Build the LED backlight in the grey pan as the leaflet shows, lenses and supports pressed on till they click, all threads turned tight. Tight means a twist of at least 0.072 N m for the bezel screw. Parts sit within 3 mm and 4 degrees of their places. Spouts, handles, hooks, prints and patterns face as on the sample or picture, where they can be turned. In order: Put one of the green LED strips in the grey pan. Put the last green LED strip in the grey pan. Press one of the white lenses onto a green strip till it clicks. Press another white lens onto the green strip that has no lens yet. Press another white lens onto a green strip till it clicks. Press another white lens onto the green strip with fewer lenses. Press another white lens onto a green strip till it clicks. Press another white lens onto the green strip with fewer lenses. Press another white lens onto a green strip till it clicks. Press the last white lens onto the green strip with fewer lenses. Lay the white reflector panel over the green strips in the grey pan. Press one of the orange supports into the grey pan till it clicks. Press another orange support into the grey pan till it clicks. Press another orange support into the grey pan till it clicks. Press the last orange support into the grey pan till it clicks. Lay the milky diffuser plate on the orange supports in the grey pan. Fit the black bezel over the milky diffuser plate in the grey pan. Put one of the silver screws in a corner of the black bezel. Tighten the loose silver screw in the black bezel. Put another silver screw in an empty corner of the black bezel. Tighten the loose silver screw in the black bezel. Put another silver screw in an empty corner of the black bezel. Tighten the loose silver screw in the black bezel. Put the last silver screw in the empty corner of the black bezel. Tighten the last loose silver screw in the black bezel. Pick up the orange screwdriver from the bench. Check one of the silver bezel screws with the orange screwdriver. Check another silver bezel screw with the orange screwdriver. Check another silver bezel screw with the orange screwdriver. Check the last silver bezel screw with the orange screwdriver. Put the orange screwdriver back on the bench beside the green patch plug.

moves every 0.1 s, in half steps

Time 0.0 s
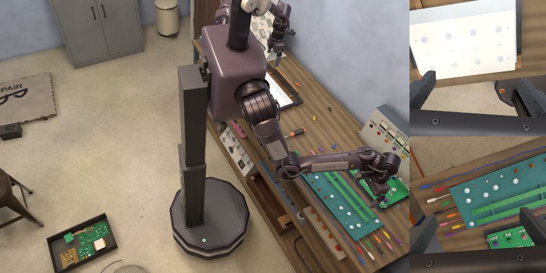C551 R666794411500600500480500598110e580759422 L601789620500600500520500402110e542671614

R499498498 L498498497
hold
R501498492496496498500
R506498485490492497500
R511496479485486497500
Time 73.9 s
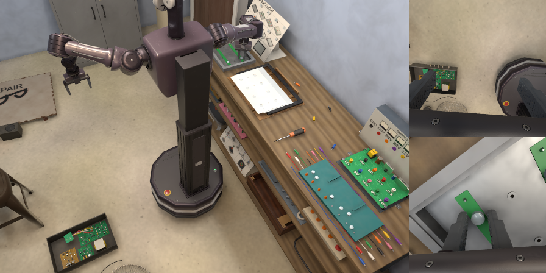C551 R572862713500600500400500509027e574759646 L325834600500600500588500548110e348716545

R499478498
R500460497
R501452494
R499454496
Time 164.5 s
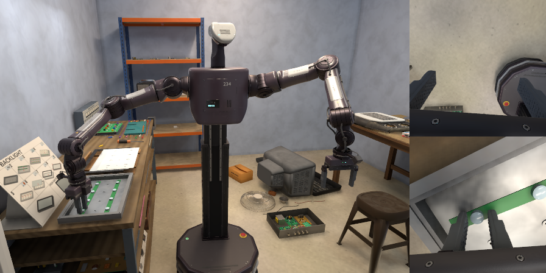C517 R364662501500600500521500598026e389560563 L635634497500600500400500494110e638517556

R500476503
R500458503
R500452503
R500458503
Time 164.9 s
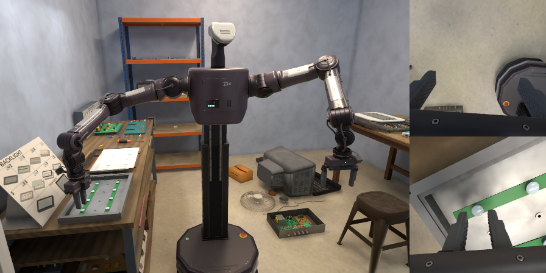C517 R364655501500600500521500598026e388555565 L635634497500600500400500494110e638517556

R503474502
R503490502
R500498503
hold
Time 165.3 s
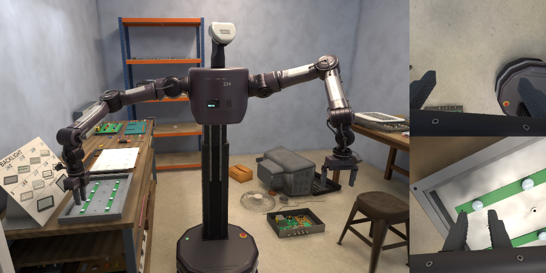C517 R364651501500600500521500598026e387553565 L635634497500600500400500494110e638517555

hold
B500501496
B500504488
B501508478
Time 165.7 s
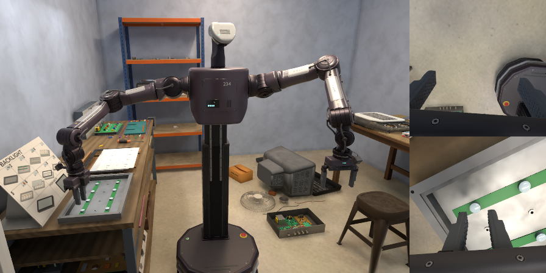C517 R363652504500600500523500597026e387553567 L634634495500600500400500495110e638517554

B501511470
B502513462
B502516455
B503518447
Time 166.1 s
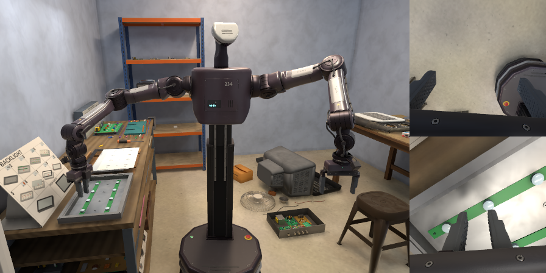C517 R359652521500600500534500594026e390553581 L627634482500600500400500507110e637517540

B503520441
B503522435
B503524431
B504525427
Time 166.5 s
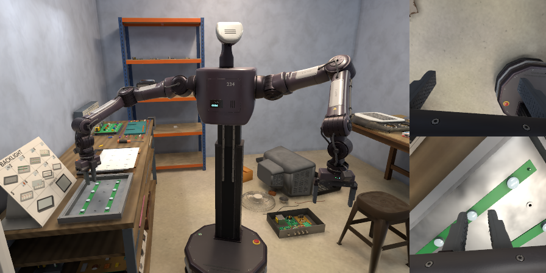C517 R356652552500600500551500586026e399553605 L612634461500600500403500526110e633517516

B505526423
B505527421
B504528420
B504528420
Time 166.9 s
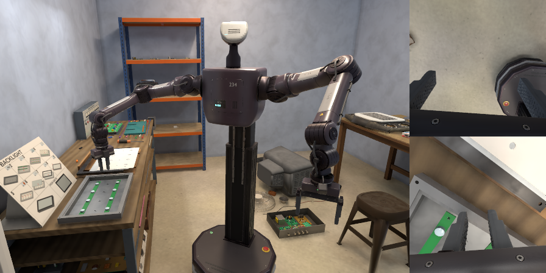C517 R362652589500600500570500571026e416553631 L588634439500600500413500548110e621517488

B505527420
B505527422
B504526424
B504525428
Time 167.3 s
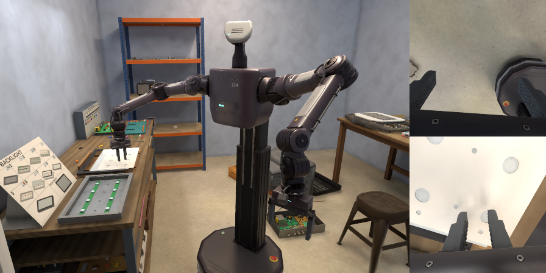C517 R376652624500600500585500552026e438553652 L559634425500600500427500568110e603517464

B504523432
B503521437
B502519443
B502517450
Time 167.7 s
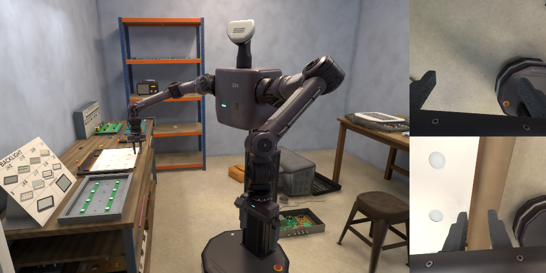C517 R393652650500600500594500534026e460553665 L534634418500600500441500581110e585517448

B502515458
B502512465
B501509473
B501506482
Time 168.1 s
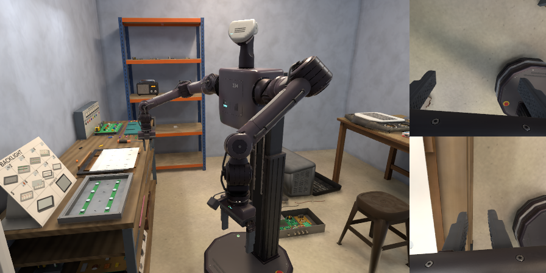C517 R405651663500600500597500524026e473553670 L519634417500600500451500587110e573517441

B500504491
hold
hold
hold
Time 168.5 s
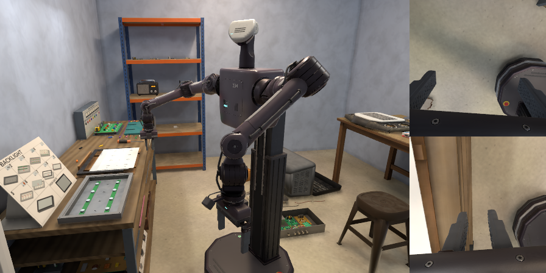C517 R407652665500600500598500522026e475553671 L517634417500600500452500588110e572517440

hold
R498498499500500507500
R493498495498502516500
R489498492497502525500
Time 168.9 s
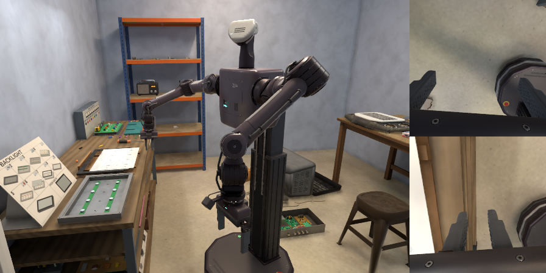C517 R406652664494600500598506521026e476549672 L517634417500600500452500588110e572517440

R485496487495502531500
R484496484493502534500
R483496483493502534500
R483494483493502534500
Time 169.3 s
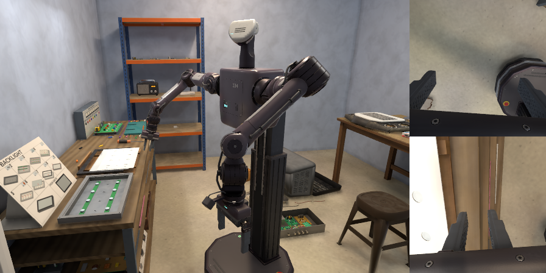C517 R402651661471595497594530519026e478535674 L517634417500600500452500588110e572517440

R483492486493502537500
R482492487493502537500
R483492486492502536500
R482492487492502536500
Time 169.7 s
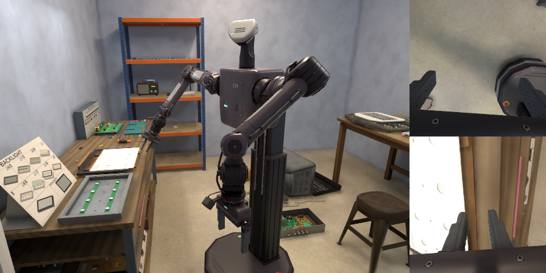C517 R398650658446584493583554516026e479530674 L517634417500600500452500588110e572517440

R482492487494502535500
R483492486494502535500
R483494486492502536500
R485494487492502536500
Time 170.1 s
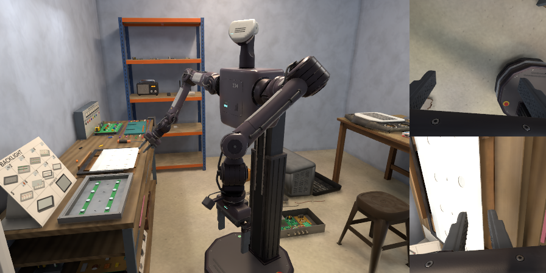C517 R394649655426567490566575511026e479536675 L517634417500600500452500588110e572517440

R485494487493502534500
R486494488493502534500
R488498489494500533500
R493508493497500522500
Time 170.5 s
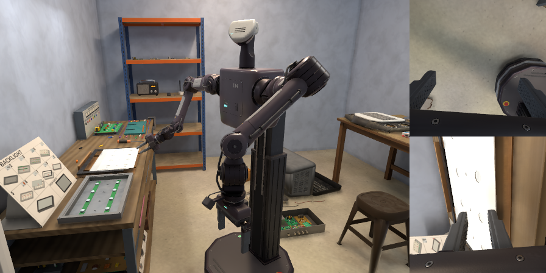C517 R390649652412545488545589507026e480549675 L517634417500600500452500588110e572517440

R496518495497500510500
R500512497498500506500
hold
hold
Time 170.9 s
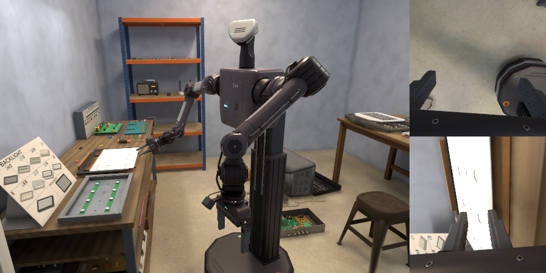C517 R390651652409540488540592505026e481555674 L517634417500600500452500588110e571517440

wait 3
R500498500
hold
R500498500
hold
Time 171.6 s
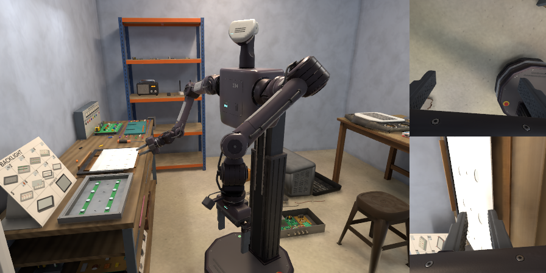C517 R389651652409540488540591506026e481555674 L517634417500600500452500588110e571517440

hold
hold
R496512502
R489524502500502500500
R483526500
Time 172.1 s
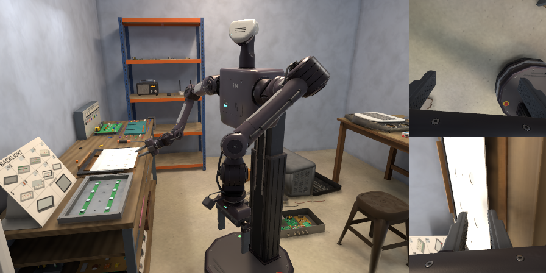C517 R387655652409540488540591505026e482559674 L517634417500600500452500588110e571517440

R480520498
R478512497
R481508496
R490502497
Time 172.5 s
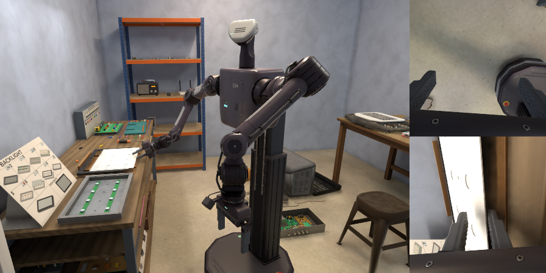C517 R382658651409540488540592505026e482564671 L517634417500600500452500588110e571517440

R499500502
hold
R503498500500500500474
hold
hold
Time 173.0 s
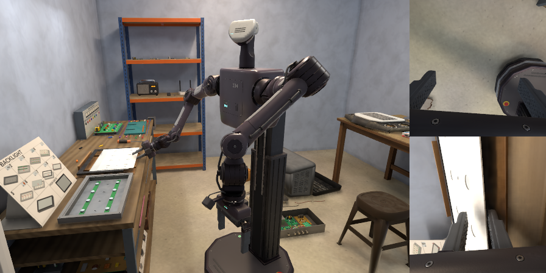C517 R382658651409541488540591505025e482565671 L517634417500600500452500588110e572517440

hold
hold
hold
R504504501
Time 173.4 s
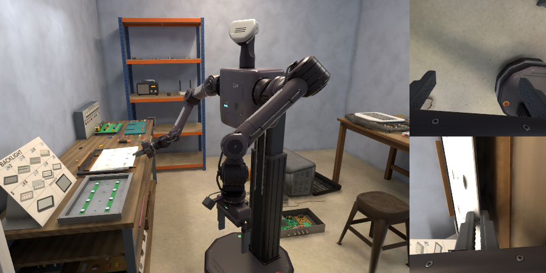C517 R382657651409539488538592505006e482565671 L518634417500600500452500588110e571517440

R502484501500500497500
R497462500500500500500
R496444499500500503500
R494434498499500504500
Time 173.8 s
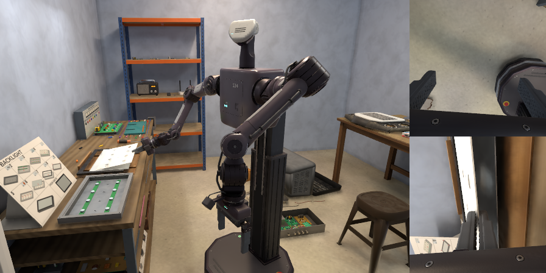C517 R381649651407535488535594505003e481560673 L517634417500600500452500588110e571517440

R498428486
R503434468500498497500
R506450436
R513480406500500500500
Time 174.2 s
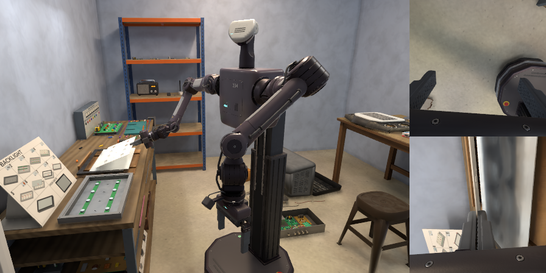C517 R381636644407535488534594504000e480548675 L517634417500600500452500588110e571517440

R515494393
R513496392
R513498392
R513498392
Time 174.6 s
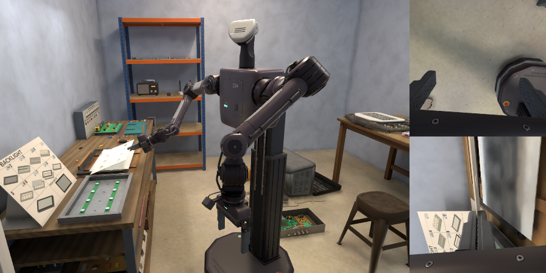C517 R383636620407535488534594504000e479557673 L517634417500600500452500588110e572517440

R515498393
R515496393
R514496394
R515498393e489572446
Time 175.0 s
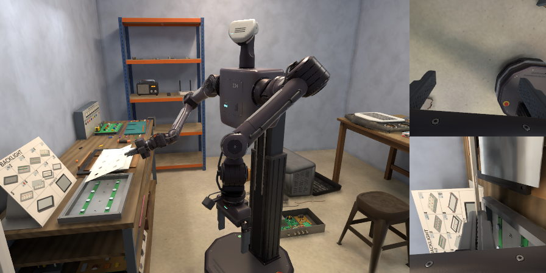C517 R386635596407535488534594505000e479573665 L517634417500600500452500588110e572517440

R515498393499500502500e486570436
R515498393e487570429
R515500393e487566422
R515498393e487558415
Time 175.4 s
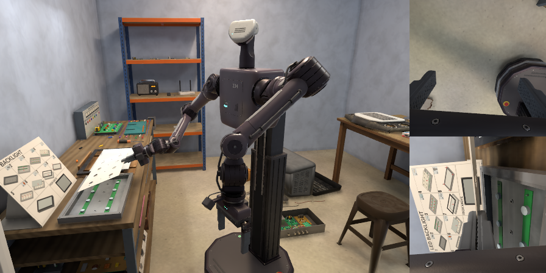C517 R388636572407534488534594504000e476588650 L517634417500600500452500588110e572517440

R514498394e489550409
R515498396e490542404
R514500397
R514500402
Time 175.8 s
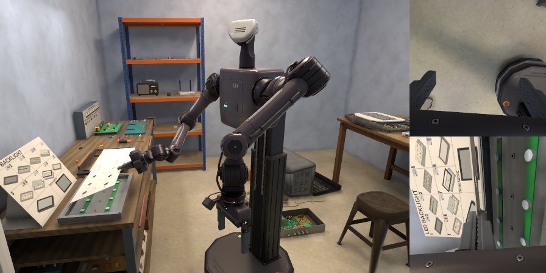C517 R391636548407534488534594504000e474597630 L517634416500600500452500588110e572517440

R511508429
R507516459
R503512485
R503502500
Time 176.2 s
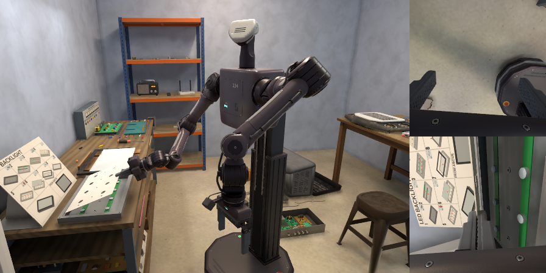C517 R392638536407534488534594504000e474600619 L518635416500600500452500588110e572517440

hold
hold
hold
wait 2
R499500504
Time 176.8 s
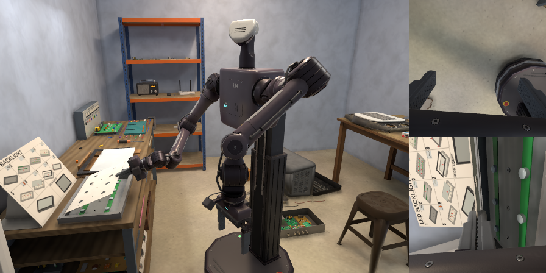C517 R392638536407534488534594504000e474600619 L518635416500600500452500588110e572517440

hold
hold
hold
R502508504500502500500
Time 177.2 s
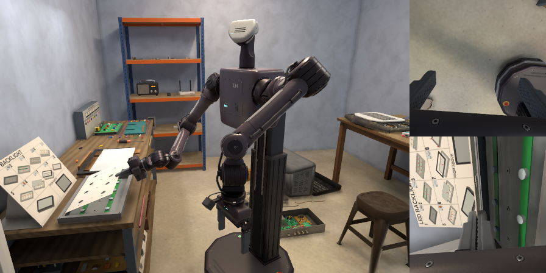C517 R392639537407534488534594504000e474600619 L518635416500600500452500588110e572517440

R502518504
R502524501
R500526500
R499524502
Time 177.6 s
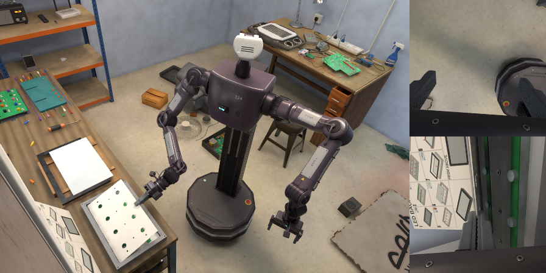C543 R435809444427535441527594522000e462766557 L605800411500600500413500548110e639682459

R496518502498500501522
R496510502
R499502503500500500500
hold
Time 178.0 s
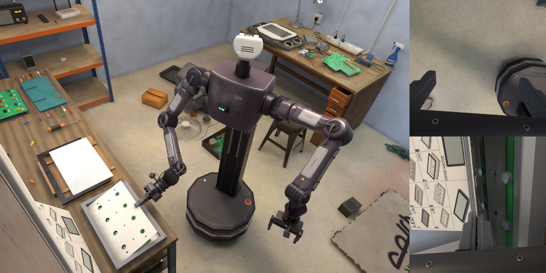C543 R435811444427534441527594522007e463767556 L605800411500600500413500548110e639682459

hold
hold
hold
R501502502504500494500
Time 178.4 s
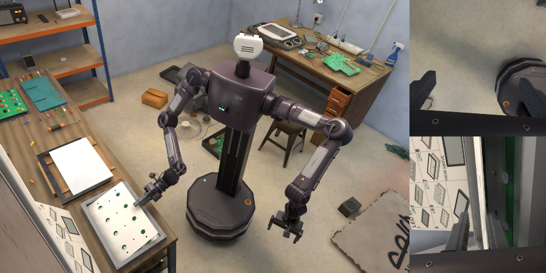C543 R435812444427535441527594522022e463767557 L605800411500600500413500548110e639682459

R501508502510500487500
R499512503516500481500
R502516504520500475500
R505516507523500471500
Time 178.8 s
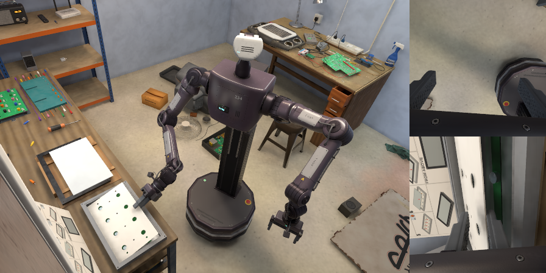C543 R435815444434553447542585534022e462767558 L605800411500600500413500548110e639682459

R508516510525498471500
R509512511523498471500
R512508513524500473500
R511502511522500474500
